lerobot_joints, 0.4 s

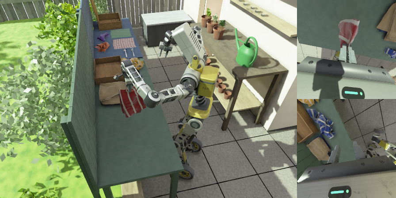R joints 135 63 -111 123 -76 89 -53, 384 -251 1135, 26 -1 -97, -91 -34 -24, 40. L joints 120 61 -94 94 106 -111 71, 421 334 1171, 0 0 -100, 58 -82 0, 4. Torso joints 440. Base. Camera -178 1341 2112, 31 -68 -66, -92 -39 -3
{"right_j1.pos": 135.4, "right_j2.pos": 63.4, "right_j3.pos": -111.3, "right_j4.pos": 122.7, "right_j5.pos": -75.8, "right_j6.pos": 88.5, "right_j7.pos": -53.3, "right_grip.pos": 36, "left_j1.pos": 119.5, "left_j2.pos": 60.8, "left_j3.pos": -93.8, "left_j4.pos": 93.8, "left_j5.pos": 106.2, "left_j6.pos": -110.8, "left_j7.pos": 70.6, "left_grip.pos": 3, "t1.pos": 439.8, "forward.pos": 0.0, "left.pos": 0.0, "turn_left.pos": 0.0}

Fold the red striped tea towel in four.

{"right_j1.pos": 135.4, "right_j2.pos": 63.7, "right_j3.pos": -111.3, "right_j4.pos": 122.8, "right_j5.pos": -75.8, "right_j6.pos": 88.6, "right_j7.pos": -53.4, "right_grip.pos": 37, "left_j1.pos": 119.6, "left_j2.pos": 60.8, "left_j3.pos": -93.8, "left_j4.pos": 93.9, "left_j5.pos": 106.2, "left_j6.pos": -110.8, "left_j7.pos": 70.7, "left_grip.pos": 6, "t1.pos": 439.8, "forward.pos": 16.3, "left.pos": -1.2, "turn_left.pos": -12.9}
